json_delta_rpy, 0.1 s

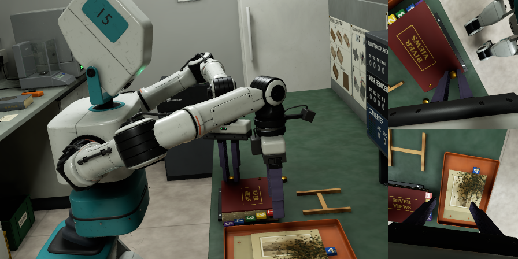R 504 -292 103, 0 0 -100, 1 -100 0, 96. L 400 -7 53, 0 0 -100, -94 35 0, 21. Camera 443 -1336 608, -10 95 -29, 99 7 -11

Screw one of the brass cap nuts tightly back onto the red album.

{"left": {"rotation": {"roll": 0.0, "pitch": 0.1, "yaw": -13.1}, "grip": 0.00}}
